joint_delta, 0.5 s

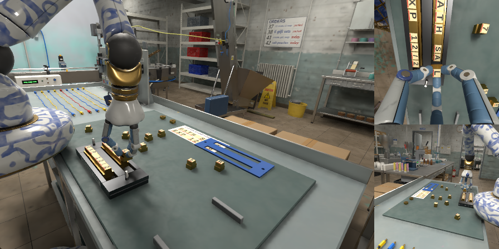R joints -5 43 -64 128 57 52 -73, 313 -238 84, -1 9 -100, 90 -42 -5, 15, tips 0 -16 146, 14 9 146, -11 7 144. Torso joints 589. Base. Camera 123 -698 346, 61 71 -35, 76 -64 4

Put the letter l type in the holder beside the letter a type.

R533519526487514518505485t500509496i491491495m505497497 B500500500
